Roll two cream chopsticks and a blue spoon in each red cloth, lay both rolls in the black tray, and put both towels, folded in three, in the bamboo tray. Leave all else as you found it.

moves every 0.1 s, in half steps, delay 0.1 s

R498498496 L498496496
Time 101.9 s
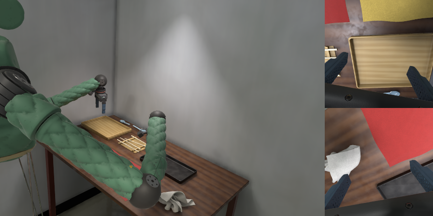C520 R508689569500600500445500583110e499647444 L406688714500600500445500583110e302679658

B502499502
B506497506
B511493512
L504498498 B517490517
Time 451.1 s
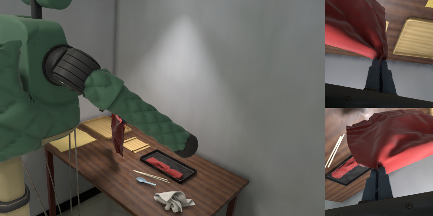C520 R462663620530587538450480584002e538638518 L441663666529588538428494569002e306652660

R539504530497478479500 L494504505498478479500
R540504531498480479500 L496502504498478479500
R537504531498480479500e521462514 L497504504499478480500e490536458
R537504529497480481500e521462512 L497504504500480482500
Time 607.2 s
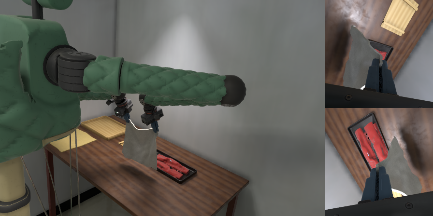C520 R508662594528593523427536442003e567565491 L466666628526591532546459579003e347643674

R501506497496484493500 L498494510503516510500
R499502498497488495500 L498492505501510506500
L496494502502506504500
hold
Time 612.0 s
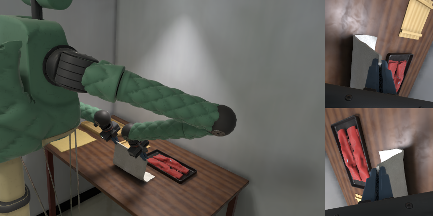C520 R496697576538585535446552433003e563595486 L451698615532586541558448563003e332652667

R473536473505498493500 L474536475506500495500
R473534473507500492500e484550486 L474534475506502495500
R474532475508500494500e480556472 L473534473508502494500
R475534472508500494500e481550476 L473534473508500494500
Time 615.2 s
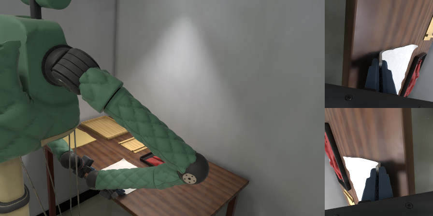C520 R472731548553567553460574447003e543637470 L427731588547567558546426548003e317668645

hold
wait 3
R497496499500500500510 L497496499500500500510
R495496498500500500509 L495494498500500500509
R495494498 L495494498
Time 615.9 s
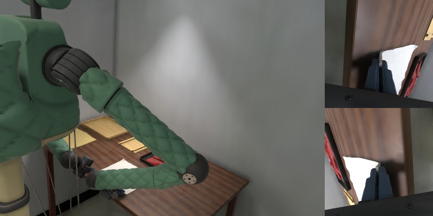C520 R472731548553567553460574446003e543637470 L427731587547567557546426548003e317668645

R496494497500500500515 L495496498500500500515
R496494497 L496496497
R496494497 L496494497
hold
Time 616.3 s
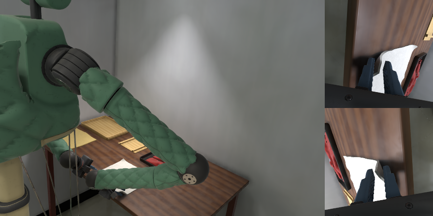C520 R471730547552567553459574446018e543637470 L426730587547567557547426549018e316668645

R497498499
hold
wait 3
R492492493 L492494493e504498504
R486486485500500500503 L486488485500500500503
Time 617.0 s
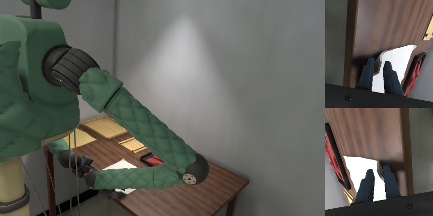C520 R471730547553567553459574446018e543637469 L426730587547567557547426549018e316668645

R483482484498500501500e496502478 L483482484498500501500
R484476486496500502507e493502463 L483476484496500502507
R490472489492500506500e503488470 L490472489492500506500
R496472496487500511503 L496472497486498512503
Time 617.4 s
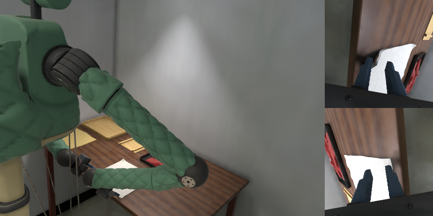C520 R469727544552568551459573445025e541637464 L423727584546568556547427550025e315668645

R500472504487502513500 L499474503485498514500
R500474504487502513500 L502474504486500512500
R500478504489500510500 L502478504488500508500
R502482504492500506500 L499482503492500506500
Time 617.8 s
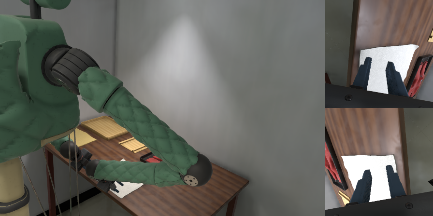C520 R468721544545577544452563439028e544632462 L423721584539578549553437557028e315667647

R500490500495500503500 L497490499
R497494499498500501503 L497496499498500501503
L498498501
hold
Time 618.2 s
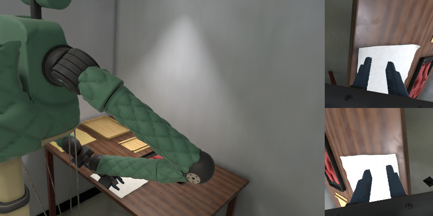C520 R469719544543581541450559437028e545630462 L423719584537581546555441559028e315666648

hold
hold
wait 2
L501498497
L508496498501500502500
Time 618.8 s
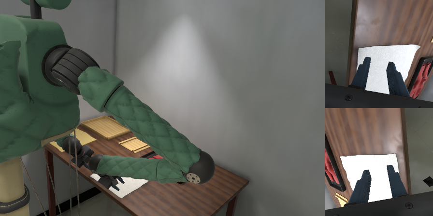C520 R469719544543581541450559437031e545630462 L423719584537581546555441560031e315666648

L519496497499500503500e511514486
R497498499 L529494495497500504500e508524471
L535492494498498505500e509530460
L540490496496498506500e512534452
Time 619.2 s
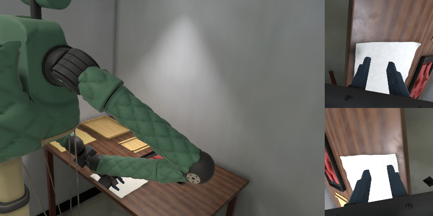C520 R469719544543581541450559437031e546630462 L428719583535582545556443560031e317669644

L546492498495500509500e512538443
L547492501494498510500e514544433
L546492504490498512500e512544425
L541494506488498512500e511542419
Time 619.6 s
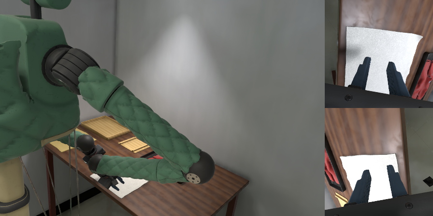C520 R469719544543581541450559437031e545630462 L438717583529586542559449563031e320678631

L535496512486498512500e510540412
L529500514484496512500e509540404
L520506517482496513500e509536402
L509510518480498514500e508530403
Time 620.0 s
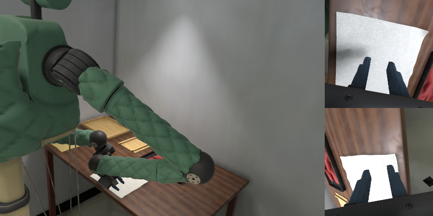C520 R469719544543581541450559437031e545631462 L447717585519593533562463569031e321687612

L501516520479498512500e506526403
L493518517479498512500e506520408
L486522516479498512500e505514415
L480522514482498509500e504510427
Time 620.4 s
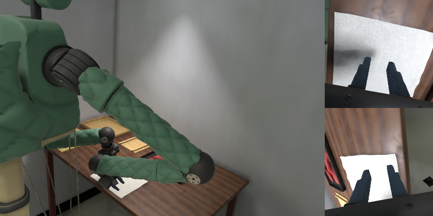C520 R469719544543581541450559437031e545631462 L448721589508598517564482574031e321692590

L477522512483498506500e503508434
L478518509485498505500e504506445
L480514505489498505500e506504457
L487510504493498504500e506502472
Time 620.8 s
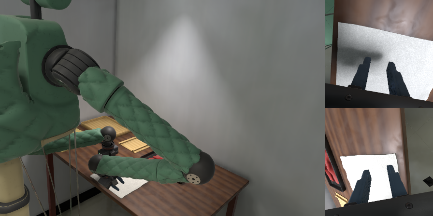C520 R469719544543581541450559437031e545631462 L444726592502600503564497577031e320694576

L492504502e506502486
hold
hold
hold
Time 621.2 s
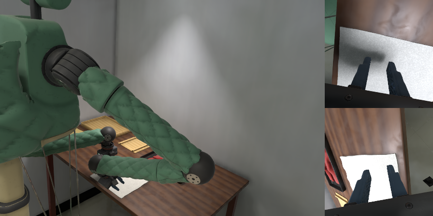C520 R469719544543581541450559437031e545631462 L442727593500600500563500577031e320694571

R499498507496500504500
R503498514489500510504 L497498499500500500504
R507498523485500514500 L497500499
R508500530483500520507e522468527 L498502501500500500507
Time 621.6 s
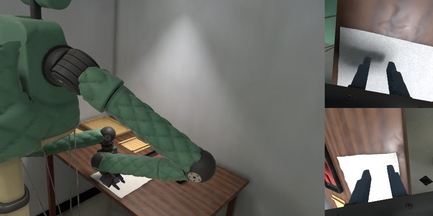C520 R470719546539585537447553434031e546629463 L442727592500600500563500577031e320694571

R507500532481500520500 L498502501
R507500532479500521500 L498502501
R507502532479500521500 L497502499
R508504534479500521504 L497504499499500498504
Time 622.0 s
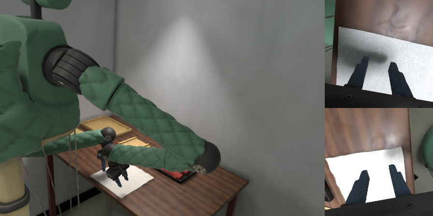C520 R472720553524594524440534427038e551624469 L442728593500600500563500577038e320694572

R506514535479500521500 L497506499
R506524535481500520500 L497506499
R505532533482500518500 L497508499
R504538527484498517500 L497508499
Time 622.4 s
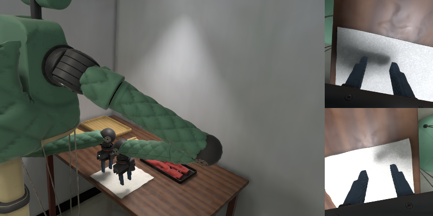C520 R474724561509599509436513424042e553620477 L442730593500600500563500577042e319694571

R503534523487498513500e502500539 L497506499
R502524517491500509503 L497504499500500500503
R498510510496500504500
hold
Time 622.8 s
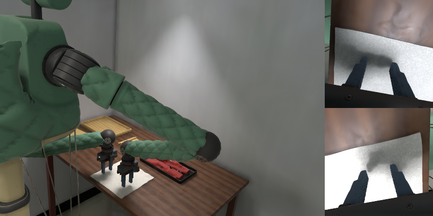C520 R475732566500600500436500423044e553621485 L442732593500600500563500577043e319694571

hold
hold
hold
hold
hold
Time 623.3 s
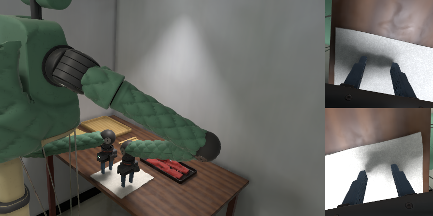C520 R475731566500600500436500423045e553621485 L442732592500600500563500577045e319694571

R497502499 L498502501
R496506497 L497506499
R496510497 L497510499502502499500
R496512497500502500500 L497512499
R496512497 L497512499
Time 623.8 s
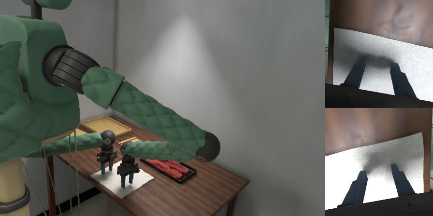C520 R475733565500600500436500423045e553622485 L442733592500600500564500577045e319694571

R496510497 L497510499
R497508499 L497506499
R497506499 L497504499500500500497
R497502499500500500497 L497504499500502500509
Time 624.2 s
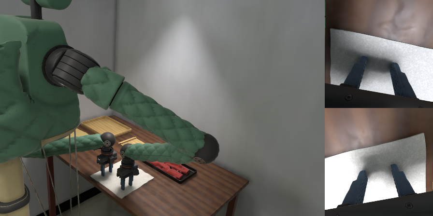C520 R475736565500600500436500423045e552623485 L442736592500600500564500577045e318694572

hold
L498504501
R497502499
hold
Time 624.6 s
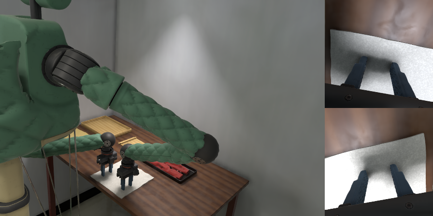C520 R475736565500600500436500423042e552623485 L442736592500600500565500576044e318694572

hold
R496502500499500498497 L496504502500500500495
R496502502499500498492 L495504503500500500492
R495502503500500500500
R495502503500500500493 L495504503500500500492
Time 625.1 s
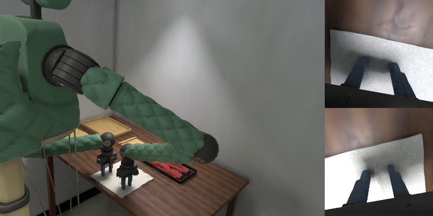C520 R474736565501600500436500423034e552624486 L442736593500600500565500576037e318694572

L493504504
R495502503500500500495 L492504502500500500493
hold
R495502503500500500494 L495504503500500500494
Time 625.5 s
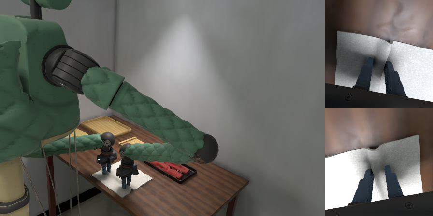C520 R474736565500600500436500423023e552624486 L442736593500600500565500576022e318694572

R495502503 L493504504
R495502503501500502494 L493504504501500502495
R495502503 L493504504
R495502503500500500496 L493504504500500500495
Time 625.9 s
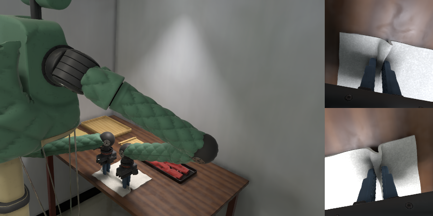C520 R474736566500600500436500424012e552624487 L441736593500600500565500576013e317694572

R493502504
R495502503502500499496 L493504504500500500496
R495502503
R496504502500500500500 L492504502
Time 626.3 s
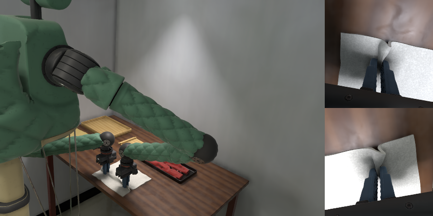C520 R473736566500600500436500424007e551624487 L441736594501600500565500576009e317694573

R496504502
R496504502500500500497 L495504503501500502497
hold
hold
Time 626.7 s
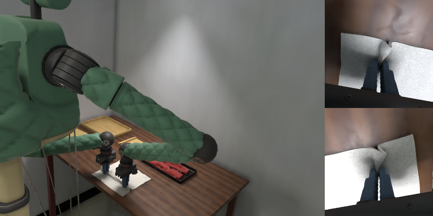C520 R473736567500600500436500424005e551625488 L441736594500600500565500576007e317694573

R502490504502500499500 L497492504502500499500
R504476504505500497500 L501476506504500498497
R506460508506500495500e510480497 L504460509505500497500
R506446513506502495500e513474500 L508448512506500495500
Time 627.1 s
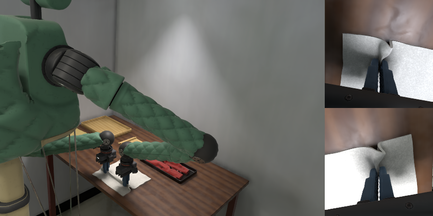C520 R473733567501600501436502423005e552624487 L441734595501600501565499576005e317694573

R508442516507502492500 L512444514507502492500
R512442519509502491500 L512442521510502493497e516500514
R512444519509502491500 L513444522510502493500
R512448521509502491500 L516446523509502491500
